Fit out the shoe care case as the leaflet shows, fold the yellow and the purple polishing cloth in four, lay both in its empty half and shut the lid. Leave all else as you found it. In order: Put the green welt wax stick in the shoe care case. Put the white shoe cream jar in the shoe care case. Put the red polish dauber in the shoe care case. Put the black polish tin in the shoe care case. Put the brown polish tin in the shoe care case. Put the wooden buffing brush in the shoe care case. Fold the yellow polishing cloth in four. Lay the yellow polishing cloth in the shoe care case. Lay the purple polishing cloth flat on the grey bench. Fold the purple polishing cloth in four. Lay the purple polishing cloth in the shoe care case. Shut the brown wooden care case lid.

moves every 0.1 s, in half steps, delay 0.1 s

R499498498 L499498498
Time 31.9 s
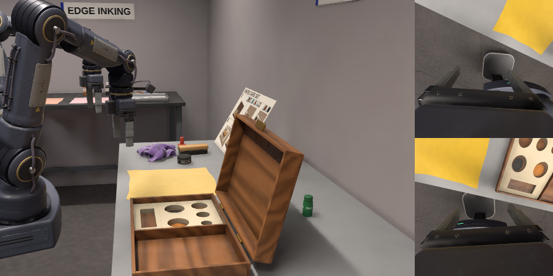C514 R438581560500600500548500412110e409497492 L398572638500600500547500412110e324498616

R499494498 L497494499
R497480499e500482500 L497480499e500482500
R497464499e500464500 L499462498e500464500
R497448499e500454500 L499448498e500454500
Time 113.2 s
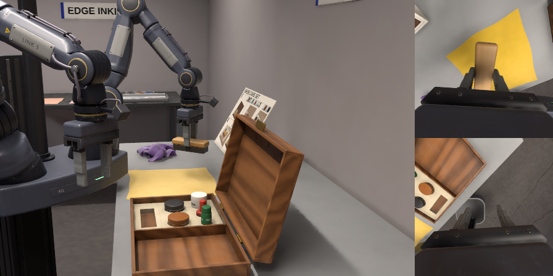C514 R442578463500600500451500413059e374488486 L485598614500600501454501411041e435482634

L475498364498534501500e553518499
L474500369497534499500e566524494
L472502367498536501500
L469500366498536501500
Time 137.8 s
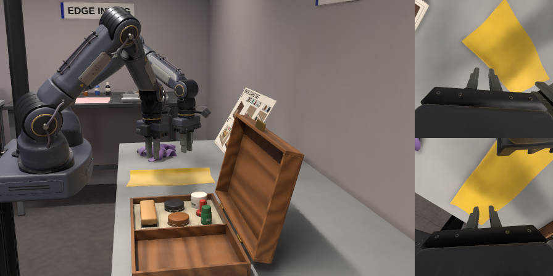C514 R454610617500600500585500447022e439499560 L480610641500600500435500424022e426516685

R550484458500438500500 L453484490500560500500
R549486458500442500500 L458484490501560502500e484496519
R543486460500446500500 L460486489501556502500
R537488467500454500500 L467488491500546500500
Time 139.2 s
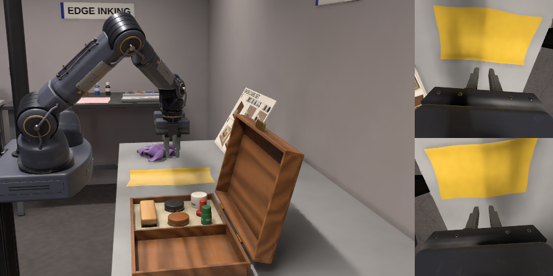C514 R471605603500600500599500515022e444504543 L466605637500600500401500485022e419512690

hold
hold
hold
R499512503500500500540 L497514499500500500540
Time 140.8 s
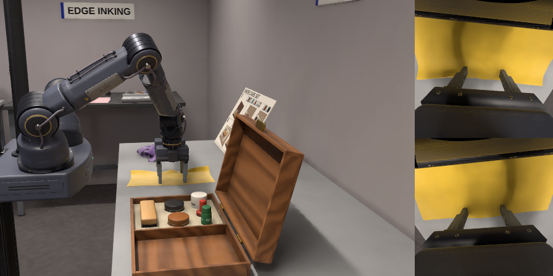C514 R471630608500600500599500516075e454517555 L466630635500600500401500485075e430526687

hold
R499504498500500500490 L499504498500500500490
R499504498500500500490 L497504499500500500490
R499504498500500500490 L498504501500500500490
L498504501500500500490
L498504501501500502490
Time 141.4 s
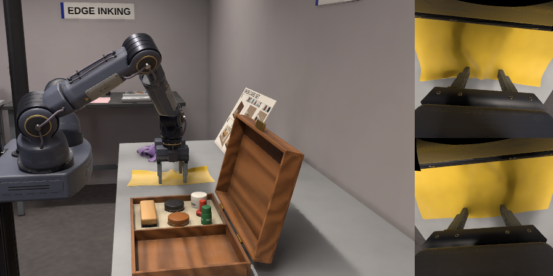C514 R471630608500600500599500516068e454517555 L466630635500600500401500485065e430526687

R497504499500500500490 L498504501501500502490
R497504499500500500490 L498504501500500500490
R497504499500500500490 L496504501500498500490
L496504501501498502490
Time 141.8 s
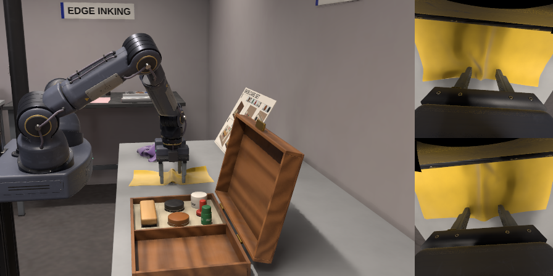C514 R471630608500600500599500516065e454517555 L467630635500600500401500485053e430526687

L496504501501500502490
R497504499500500500490 L498504501500500500490
R497504499500500500490 L496504501500500500490
R497504499500500500490 L496504501500500500490
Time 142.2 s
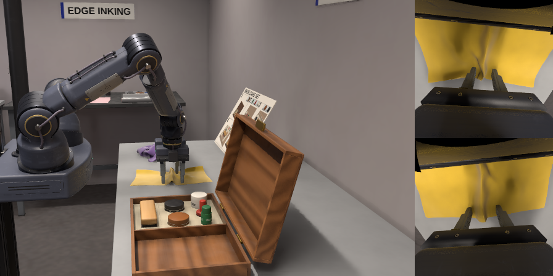C514 R471630608500600500599500516055e454517555 L467630635500600500401500484034e430526687

R497504499500500500490 L496504501501500502490
R497504499500500500490 L498504501501500502490
R499504498500500500490 L498504501500500500490
R499504496500500500490 L498504501500500500491
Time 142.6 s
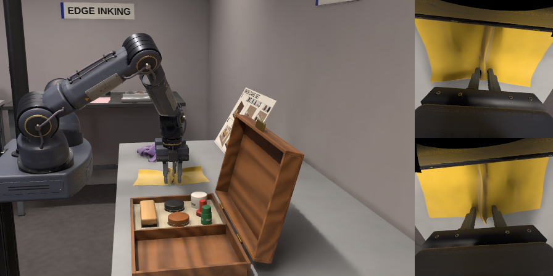C514 R471630609500600500599500516036e454517555 L466630635500600500401500485015e430526687

R497504497500500500490 L498504501500500500492
R497504499500500500490
R497504499500500500490
R499504498500500500492
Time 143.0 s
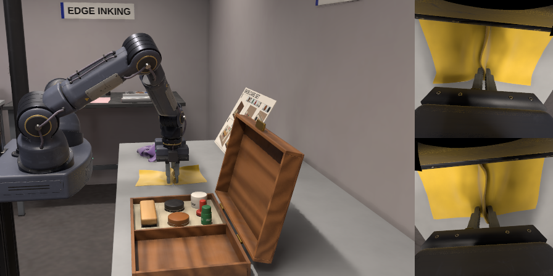C514 R471630609500600500599500516016e454517555 L467630635500600500401500485006e430526687

R499504496500500500492
hold
R499504498500500500495
hold
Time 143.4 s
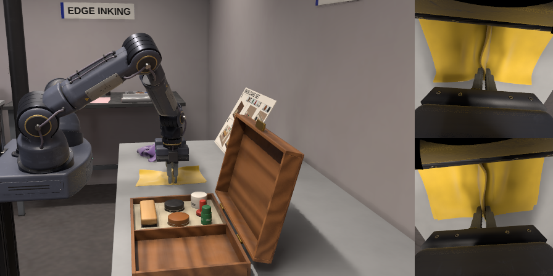C514 R471630609500600500599500516003e454517555 L467630635500600500401500485006e430526687

hold
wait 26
R497484497 L496486501
R497464497 L496464501
R497440499e485474478 L497440499500500500495
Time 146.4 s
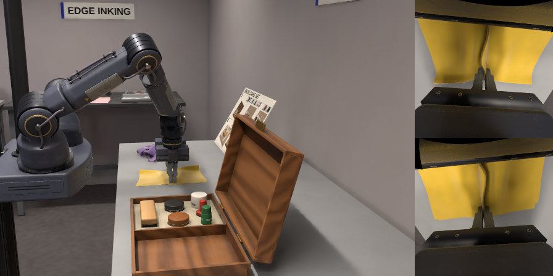C514 R471630608500600500599500516003e454516555 L466630635500600500401500485005e430525687

R497428499 L497428499500500500500
R497422497 L496422500e471466509
R494420496 L493420498e471466509
R482418492 L481418494e465460504
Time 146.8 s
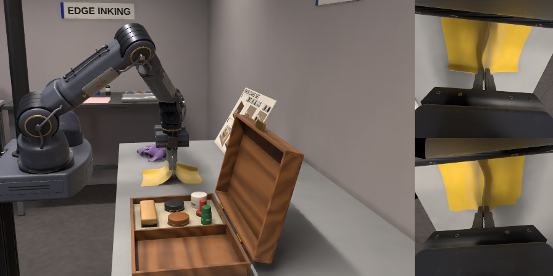C514 R471618608500600500599500516003e449509550 L466618635500600500401500484004e424518688

R465414487 L465414487500498500500e460450500
R437422479 L436422477e451446499
R412430471 L412430469
R390438462500498500500 L389440460
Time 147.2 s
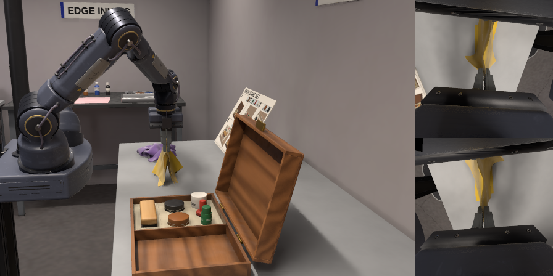C514 R464599606500600500599500516003e440499543 L460599633500600500401500484003e416507689

R384448458 L382448459501498502500
R387456459 L385454460
R402462466499498503500 L402462466e449464489
R427472476 L426472474e461476493
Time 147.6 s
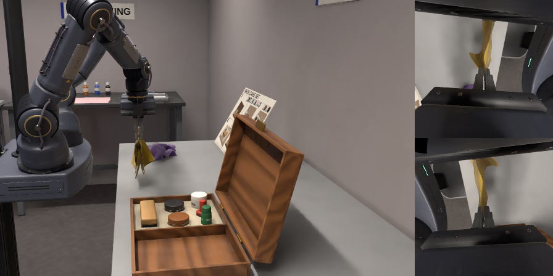C514 R441588598501600500599499517003e423487534 L437588625500600500402500483003e402495686

R451482484 L451482482e475484496
R476490492 L473490491e489492498
R490496497
R497500499 L498500501500498500500
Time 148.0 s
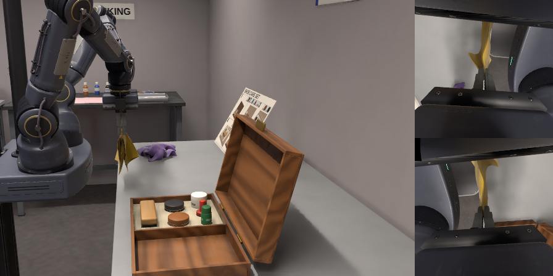C514 R430583594500600500598500518003e414484530 L425584621500600500401500483003e396491685

hold
hold
hold
hold
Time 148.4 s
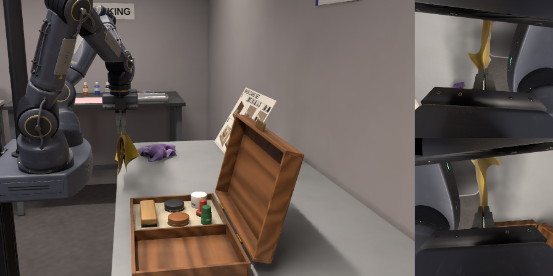C514 R430584594500600500598500518003e413484530 L425584621500600500402500482003e396491685

hold
hold
hold
hold
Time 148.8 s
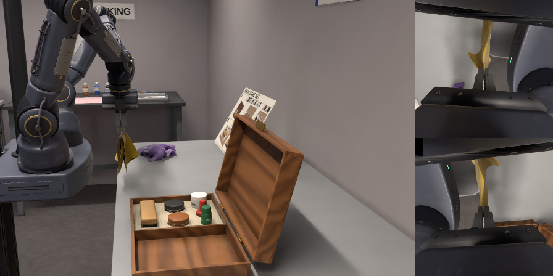C514 R430584594500600500598500518003e413484530 L425584621500600500402500482003e396491685

B500498500
B499492500
B498483500
B497474500
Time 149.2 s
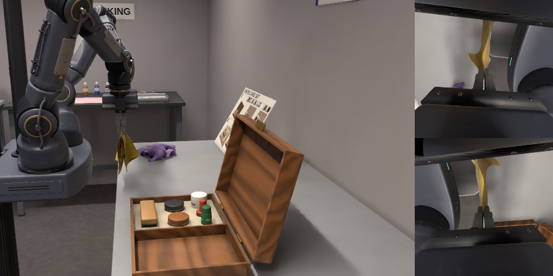C514 R430584594500600500598500518003e414484529 L425584621500600500402500482003e396491684

B497467500
B496460500
B495453501
B494448501
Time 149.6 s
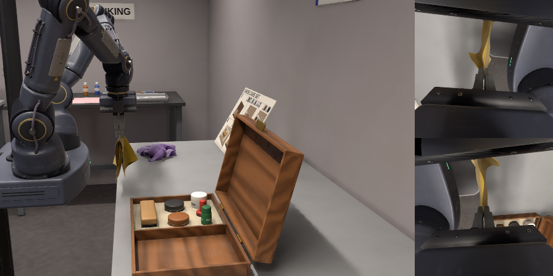C514 R431584580500600500598500518003e415484515 L426584607500600500402500482003e397491670

B494441500
B493436500
B493432500
B493429500
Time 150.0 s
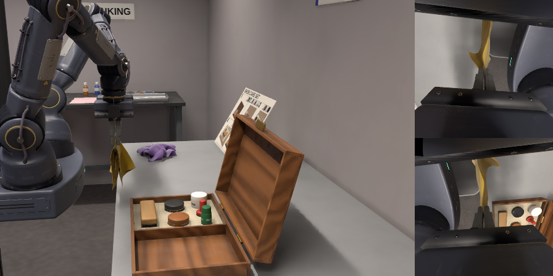C514 R433584557500600500598500518003e416484492 L428584583500600500402500482003e398491647

B493426500
B492425500
B492425500
B492424500
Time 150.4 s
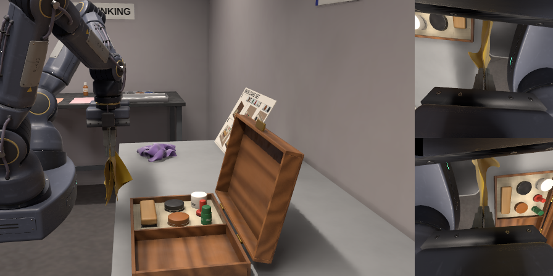C514 R435584526500600500598500518003e419484462 L430584553500600500402500482003e401491617

B492428500
B492429500
B493431501
B494435500
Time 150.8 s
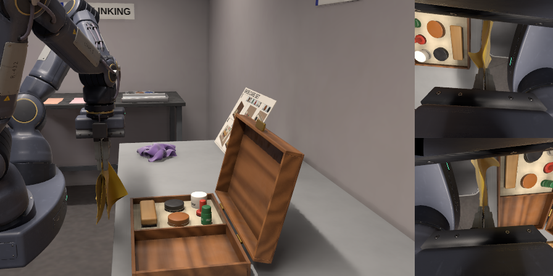C514 R438584496500600500598500518003e421484432 L432584523500600500402500482003e403491587

B494441500
B494445500
B495452501
B496460500
